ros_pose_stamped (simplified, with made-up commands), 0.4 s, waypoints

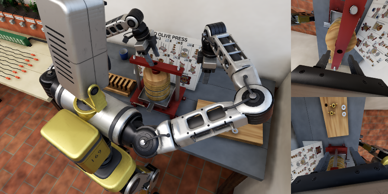R 446 -230 352, -2 0 -100, -92 -39 1, 62. L 426 15 347, 6 -34 -94, 99 17 1, 56. Base. Camera -130 -393 999, 44 39 -81, 56 -82 -9
right_pose: {position: {x: 0.4456, y: -0.2304, z: 0.3517}, orientation: {x: 0.834, y: -0.552, z: -0.006, w: 0.005}}
right_gripper: {position: 0.0623}
left_pose: {position: {x: 0.4255, y: 0.0148, z: 0.3471}, orientation: {x: 0.635, y: 0.753, z: -0.111, w: 0.136}}
left_gripper: {position: 0.0560}
base: {forward: 0.0000, left: 0.0000, turn_left: 0.000}

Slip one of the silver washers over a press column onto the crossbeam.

right_pose: {position: {x: 0.4419, y: -0.2837, z: 0.2669}, orientation: {x: 0.847, y: -0.532, z: -0.005, w: 0.005}}
right_gripper: {position: 0.0446}
left_pose: {position: {x: 0.4230, y: 0.0898, z: 0.3624}, orientation: {x: 0.633, y: 0.751, z: -0.122, w: 0.146}}
base: {forward: 0.0001, left: 0.0001, turn_left: 0.000}
